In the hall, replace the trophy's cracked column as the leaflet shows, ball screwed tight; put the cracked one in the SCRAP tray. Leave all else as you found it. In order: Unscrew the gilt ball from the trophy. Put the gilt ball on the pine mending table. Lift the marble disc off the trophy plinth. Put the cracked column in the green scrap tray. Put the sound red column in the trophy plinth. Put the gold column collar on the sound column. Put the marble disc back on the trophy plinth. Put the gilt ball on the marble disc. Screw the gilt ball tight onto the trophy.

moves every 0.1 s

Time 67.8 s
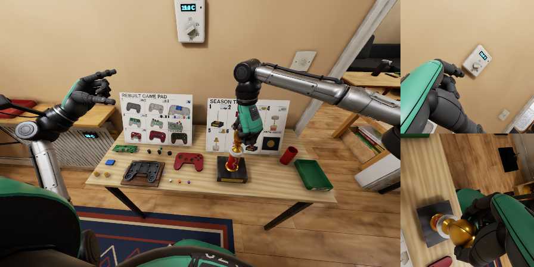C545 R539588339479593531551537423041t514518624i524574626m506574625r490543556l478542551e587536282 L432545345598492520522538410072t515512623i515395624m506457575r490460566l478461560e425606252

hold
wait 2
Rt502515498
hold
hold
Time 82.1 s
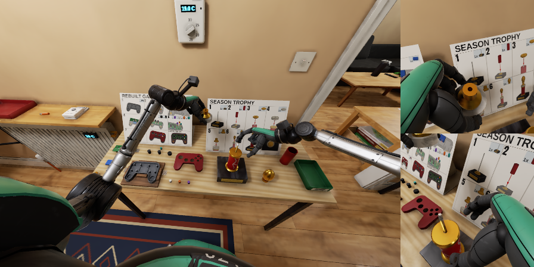C545 R549615342444581484473500596069t516505625i524590626m506589625r490541566l478539559e614556253 L504587364559581494490500401034t514487624i515421625m506455563r490458556l478459551e428594284

R485526494t499504500m500495500 L500501500
R485524495t500504500i500496500m500495500
R487520496t500500499i499500500m501500500
R491514497t500505500i500497500m500497500
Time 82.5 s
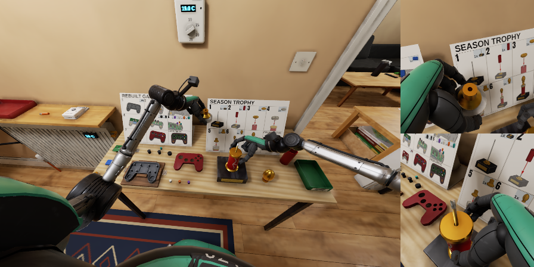C545 R543623340444581484472500596061t515509625i524585626m506584625r490541566l478539559e612560254 L504587364559581494490500401034t514487624i515421625m506455563r490458556l478459551e428594284

R494508498t500501500i500498500m500499500
Rt500505500m500497500 Lt502485498r500499500l500499500
Rt500499500m500501500
Rt500499500m500501500
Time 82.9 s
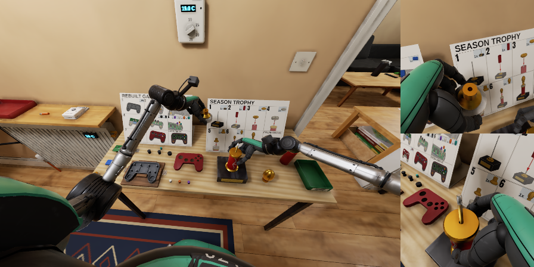C545 R541626340444582484472500596056t515512624i524583626m506583625r490541566l478539559e611561255 L504587364559581494490500401034t515487624i515421625m506455563r490457556l478458551e429594284

Rm500501500
hold
R500502500t500506500i500495500m500495500
Rt500511500i500489500m500489500
R500501500t500512500i500488500m500488500
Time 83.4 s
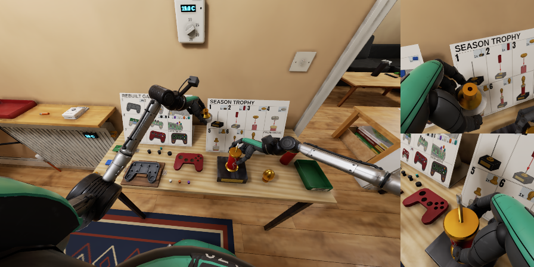C545 R541626340444582484472500596044t515517625i524576626m506576625r490541566l478539559e611561255 L504587364559581494490500401034t515487624i515421625m506455563r490457556l478458551e428594284

Rt500499500i500488500m500488500
Rt500501500i500499500m500500499
Rt501509499i499498499m500500499r500500499l501500499
Rt502517497i499498498m500499498r500500497l501500497
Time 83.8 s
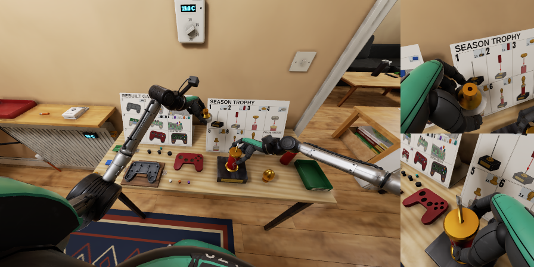C545 R541626340444582484472500596042t515517625i524574626m506574625r490541565l479539559e611561255 L504587364559581494490500401034t515487624i515421625m506455563r490457556l478458551e429594284

Rt502517497i499494499m500495499
R500499500t501516497i499491498m500493498r500500497l501500497
R500494500r500500497l501501497
R500487500
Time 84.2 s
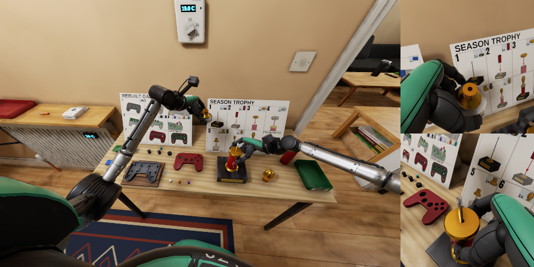C545 R541624340444582484473500596041t515518624i524574625m506574625r490541561l479540555e611560254 L504587364559581494490500401034t515487624i515421625m506455563r490457556l478458551e428594284

R500480500m500493499r500500497l500500498
R500474500l500500498e507483498
R501471499r500501497e507481498
R501468499
